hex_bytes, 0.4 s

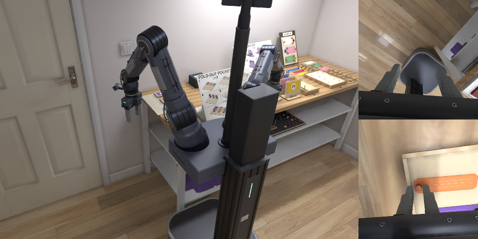R 658 906 1725, 0 100 0, -53 0 85, 17. L -220 744 1199, 0 100 0, 46 0 89, 65. Base. Camera 945, 1 53 84, 100 -2 0

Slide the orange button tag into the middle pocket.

7F67FA873800800800D8580080080080080080067D800800800
